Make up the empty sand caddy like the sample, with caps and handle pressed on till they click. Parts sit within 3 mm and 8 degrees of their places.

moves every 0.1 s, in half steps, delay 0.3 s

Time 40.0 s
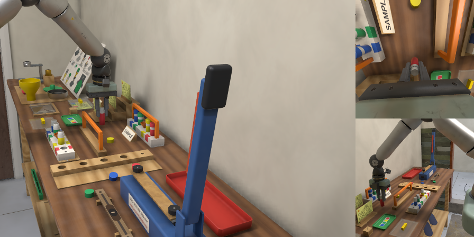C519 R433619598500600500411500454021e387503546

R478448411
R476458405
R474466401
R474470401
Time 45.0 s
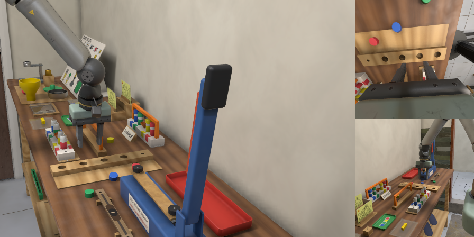C519 R444613506492599515411499454046e383491494

R552532456510500504500
R533532473506500502500
R517520489
R504508498500500500500
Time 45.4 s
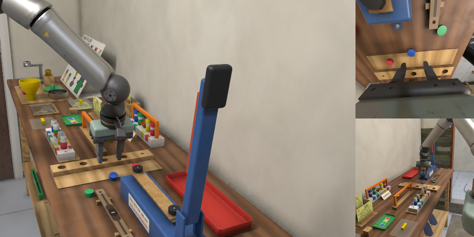C519 R460619493488596524412500453046e394505483

hold
hold
R496522506
R493542514502500500500
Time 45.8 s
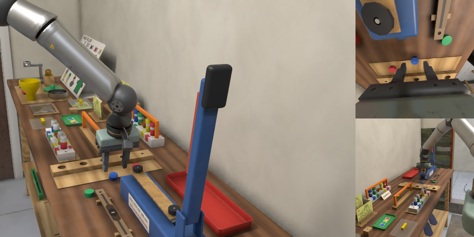C519 R463623491487596526412500453046e399512480

R493544514
R494532510
R496518506
hold
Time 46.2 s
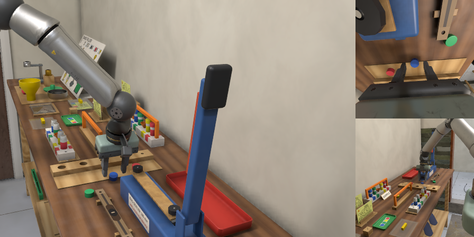C519 R462628493486595526412500453046e400514479

hold
R500500500500500500460
R500500500500500500460
R500500500500500500460
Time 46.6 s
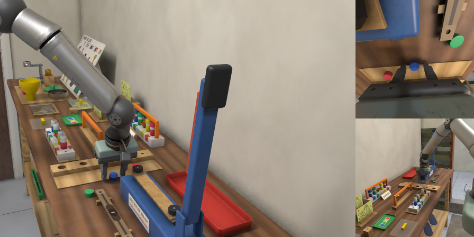C519 R461632494486595526412500453046e401516479

hold
R500496500
R498476502498500500500
R492454510
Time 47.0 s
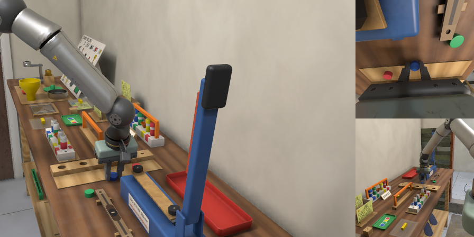C519 R461632494486595526412500453024e401516479

R473444531496500498500
R452448554494500498500
R437458569492500496500
R431468575492500496500
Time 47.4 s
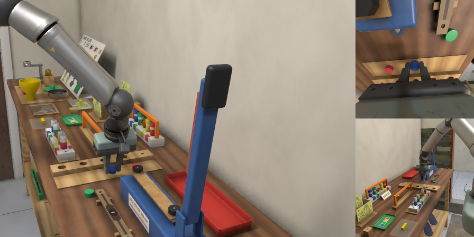C519 R460625495487596525411500453024e399512481

R428476579492500498500
R428482579492500498500
R428484579492500496500
R426484579492500496500
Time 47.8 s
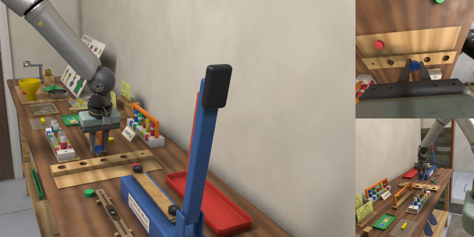C519 R446616511490598520411501454024e389497490

R428484579492500498500
R428484579492500498500
R428484579492500496500
R428484579492500496500
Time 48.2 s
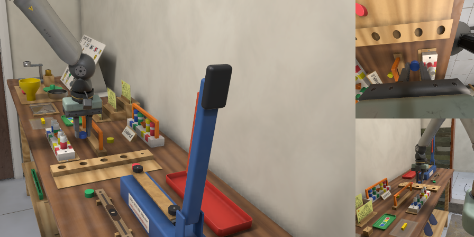C519 R430613528493599513411500454024e379487502

R428486579492500498500
R428490579492500498500
R429496577492500496500
R433502571492500496500
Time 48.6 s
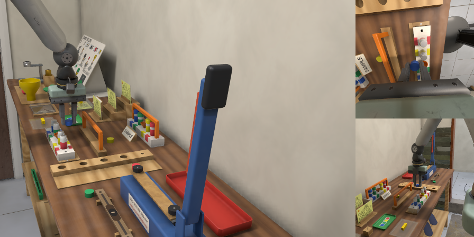C519 R414609546497600507411500454024e368480513

R452514554494500498500
R473524531
R489518514500500500500
hold
